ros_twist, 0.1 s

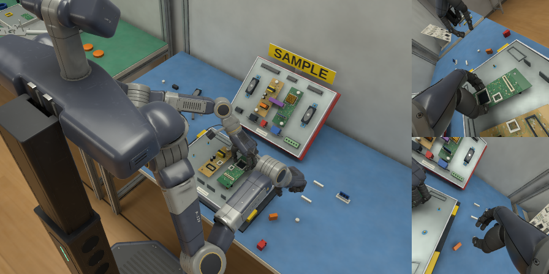R 417 -403 952, 0 0 -100, 98 -21 0, 25, tips 15 27 124, 24 67 125, 6 67 125, -10 40 66, -21 39 59. L 472 -195 869, -1 -1 -100, -4 100 -1, 39, tips 13 -18 124, 24 -71 126, 7 -74 125, -10 -42 56, -22 -42 51. Base. Camera -307 -677 1978, 52 44 -73, 65 -76 1

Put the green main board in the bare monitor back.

right_twist: {linear: {x: 0.000, y: 0.000, z: 0.000}, angular: {x: 0.00, y: 0.00, z: 0.00}}
right_gripper: {position: 0.025}
right_thumb: {thumb_x: 0.000, thumb_y: 0.000, thumb_z: 0.000}
right_index: {index_x: 0.000, index_y: 0.000, index_z: 0.000}
right_middle: {middle_x: 0.000, middle_y: 0.000, middle_z: 0.000}
right_ring: {ring_x: 0.000, ring_y: 0.000, ring_z: 0.000}
right_little: {little_x: 0.000, little_y: 0.000, little_z: 0.000}
left_twist: {linear: {x: -0.001, y: 0.004, z: -0.022}, angular: {x: 0.00, y: 0.00, z: 0.00}}
left_gripper: {position: 0.024}
left_thumb: {thumb_x: 0.000, thumb_y: 0.000, thumb_z: 0.000}
left_index: {index_x: 0.000, index_y: 0.000, index_z: 0.000}
left_middle: {middle_x: 0.000, middle_y: 0.000, middle_z: 0.000}
left_ring: {ring_x: 0.000, ring_y: 0.000, ring_z: 0.000}
left_little: {little_x: 0.000, little_y: 0.000, little_z: 0.000}
cmd_vel: {linear: {x: 0.000, y: 0.000}, angular: {z: 0.00}}
